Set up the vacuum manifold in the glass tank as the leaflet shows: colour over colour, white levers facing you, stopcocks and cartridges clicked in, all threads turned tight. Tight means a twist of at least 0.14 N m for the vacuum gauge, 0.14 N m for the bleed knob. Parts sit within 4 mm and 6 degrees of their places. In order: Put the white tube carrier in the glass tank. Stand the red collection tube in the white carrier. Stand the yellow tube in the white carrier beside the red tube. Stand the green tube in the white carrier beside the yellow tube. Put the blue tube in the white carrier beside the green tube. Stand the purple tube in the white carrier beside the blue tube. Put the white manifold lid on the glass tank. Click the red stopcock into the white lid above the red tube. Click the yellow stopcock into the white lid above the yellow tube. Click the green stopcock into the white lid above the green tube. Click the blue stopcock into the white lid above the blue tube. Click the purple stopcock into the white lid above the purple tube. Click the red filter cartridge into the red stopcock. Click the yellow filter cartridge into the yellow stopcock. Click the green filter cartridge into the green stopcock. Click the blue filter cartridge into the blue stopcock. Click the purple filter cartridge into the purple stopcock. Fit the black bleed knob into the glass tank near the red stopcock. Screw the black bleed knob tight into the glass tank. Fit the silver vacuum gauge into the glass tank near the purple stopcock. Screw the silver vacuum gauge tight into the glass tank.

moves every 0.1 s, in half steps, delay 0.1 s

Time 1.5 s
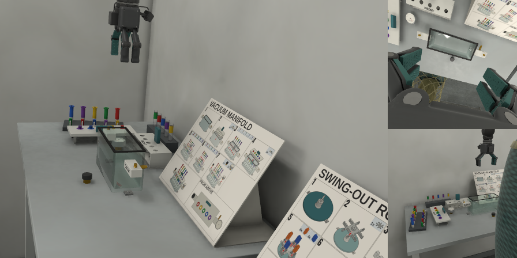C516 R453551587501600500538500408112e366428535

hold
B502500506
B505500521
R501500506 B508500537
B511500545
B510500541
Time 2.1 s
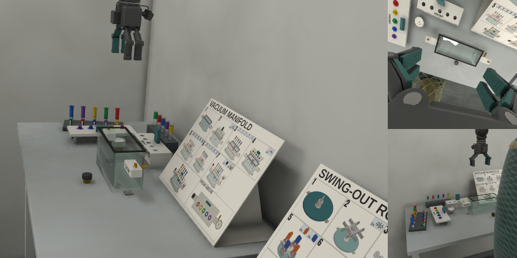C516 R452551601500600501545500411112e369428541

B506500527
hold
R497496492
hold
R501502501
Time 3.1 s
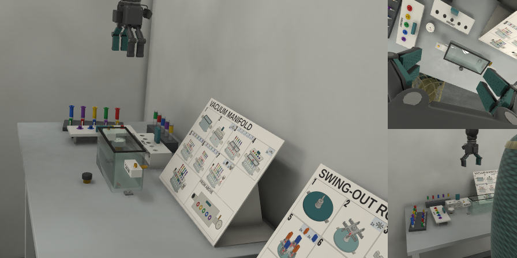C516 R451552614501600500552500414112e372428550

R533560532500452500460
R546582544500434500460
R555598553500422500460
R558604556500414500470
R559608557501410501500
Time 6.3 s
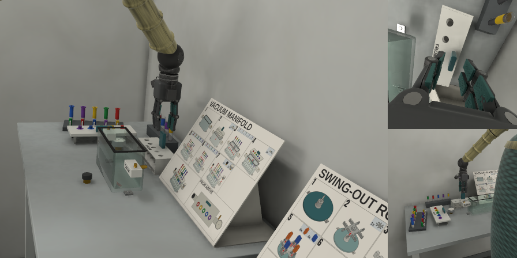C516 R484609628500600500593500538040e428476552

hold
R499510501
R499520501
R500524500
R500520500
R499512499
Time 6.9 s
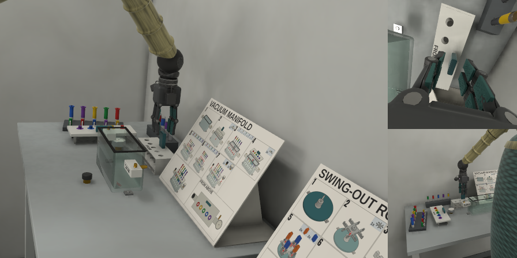C516 R484613628500600500593500538040e429478553

R499506499
hold
hold
R500500500500500500460
hold
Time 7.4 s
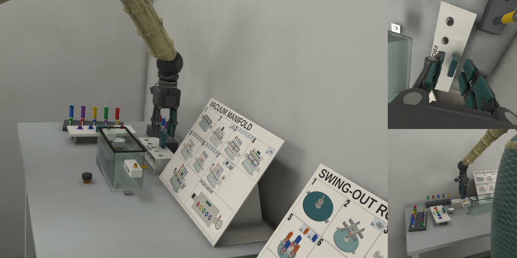C516 R484615628500600500593500538040e430479554

hold
hold
hold
hold
R499482501
R499458501
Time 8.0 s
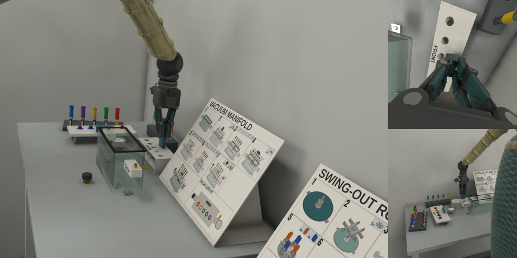C516 R484615628500600500593500538012e430479554

R499422499
R491392494e472444462
R474378481e462428447
R457380464
R438394446
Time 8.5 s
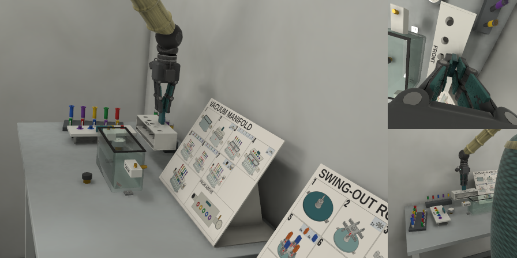C516 R480590625500600500593499538012e423466546

R421412432
R408438422
R402462417
R401494413
R399516414e454462436
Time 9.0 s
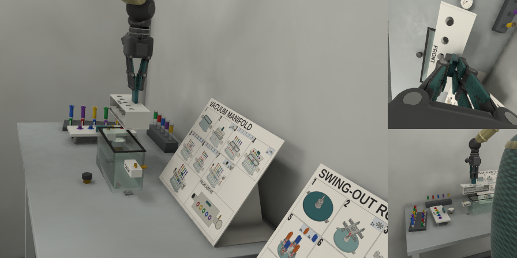C516 R457573605501600501593499538012e406445525

R404526418e458470446
R411524425
R433518443
R458510465
R483506486
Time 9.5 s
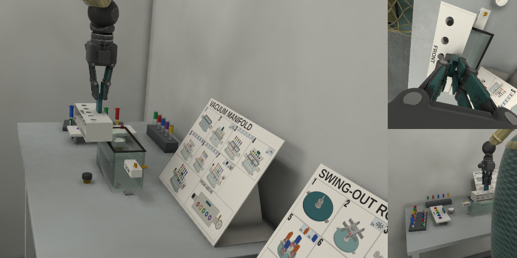C516 R435578586501600501593499538012e394436512

hold
hold
hold
R516498504
R535498506
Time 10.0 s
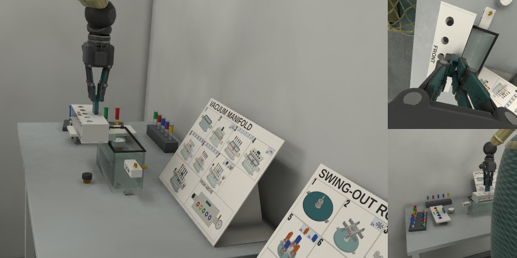C516 R434579585500600500593500538012e393436511

R555500512
R567500514
R572500514
R570502514
R551510510
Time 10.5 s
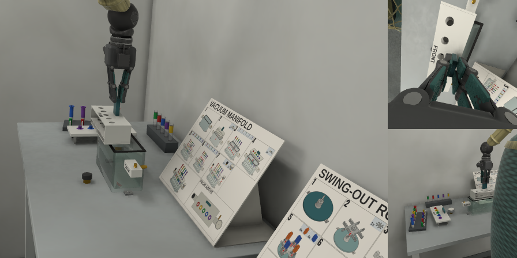C516 R451579588499600500593501538012e401441513

R533520509
R514540505
R503562503
R500572500
R499572499
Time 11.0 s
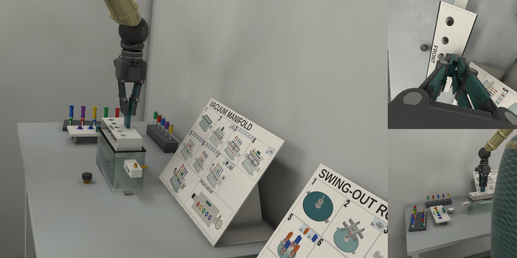C516 R458591590500600500592500538012e409447518

R497570497e533532529
R497568500e532534528
R499558501
R499544501
R499526499
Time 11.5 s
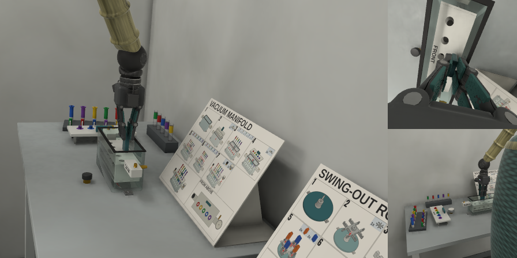C516 R458609590500600500593500538012e417456527

R499514499
R499506499
R500506500
hold
hold
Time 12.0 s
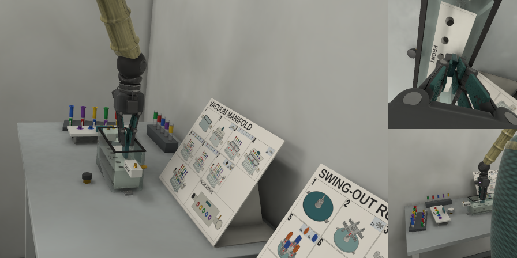C516 R458613590500600500592500538012e419458529

hold
R497498500500500500510
R499498501500500500503
hold
hold
R500502500
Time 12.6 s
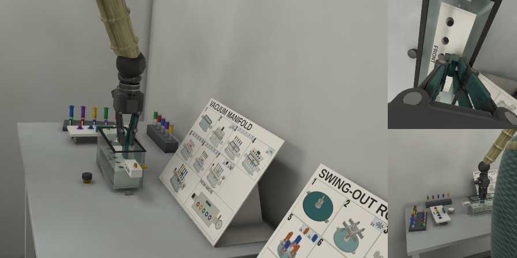C516 R457612590500600500593500538015e419458529

hold
hold
hold
R500482500
R500462503
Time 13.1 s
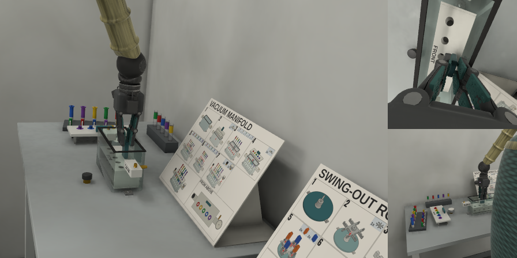C516 R458612590500600500593500538015e419458529

R500444508
R502438524500500500515
R509458556
R517486589
R523504614
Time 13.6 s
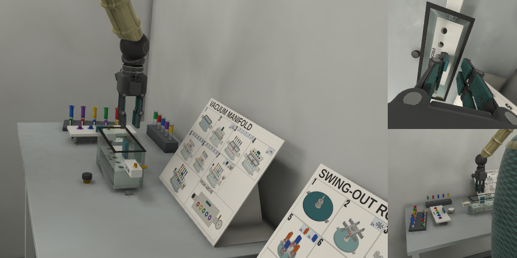C516 R459600598500600500593500538030e415453527

R525508630
R524508634
R524508634
R525510633
R525510635
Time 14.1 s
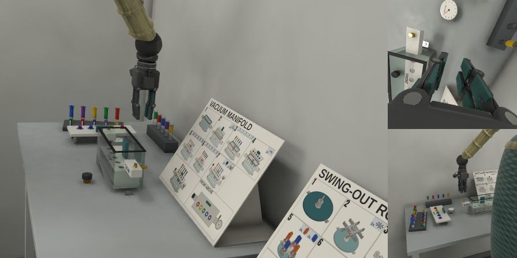C516 R466602633499600500593501538030e420464552

R524510634
R524508634e506570589
R526508634e503576589
R526510634e497582592
R525512627e492586592
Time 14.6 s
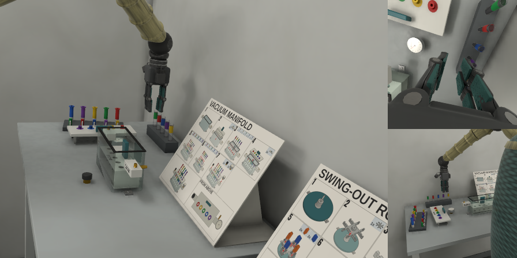C516 R472604666499600499593501538030e422483577

R520512614e489588584
R516516585e490574562
R509522551
R506516523
hold
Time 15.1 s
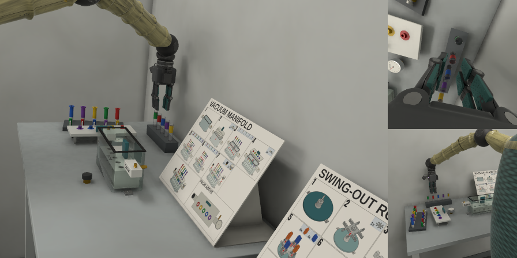C516 R476609692499600500593501538030e419504597

hold
hold
hold
hold
R501500499
hold
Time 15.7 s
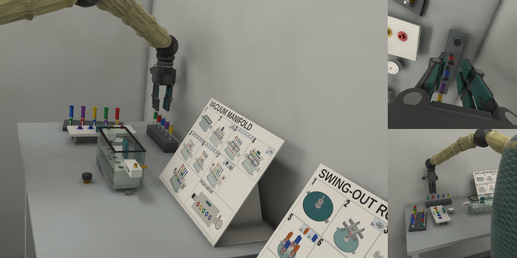C516 R477609693500600500593500538030e419505597

hold
hold
R496512499
R493522499
R494526500
R499524501
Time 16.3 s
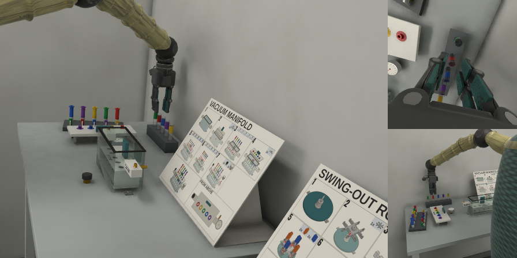C516 R476611692500600500593500538030e419506597

R500522500
R500518500
R499514499
R500508500
R500504500
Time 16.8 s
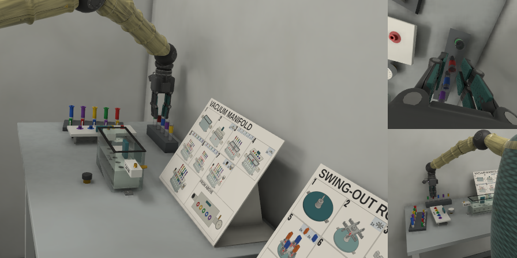C516 R476617692500600500593500538030e420509598

hold
R500498500499500499478
R500498500
hold
hold
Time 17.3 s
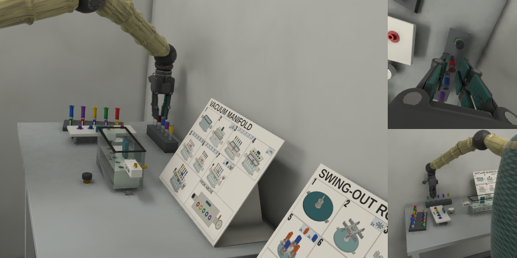C516 R476617692500600500593500538014e420509599

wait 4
R497500500
hold
hold
hold
R500482500
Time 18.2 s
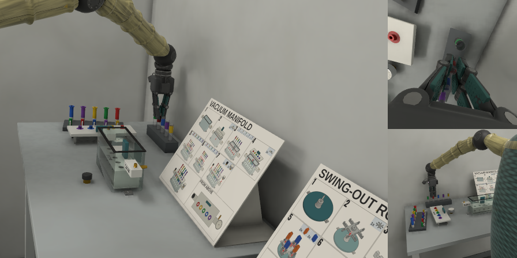C516 R476617692500600500593500538010e420509599

R500460500
R497432497
R491416492
R480426472
R465448447
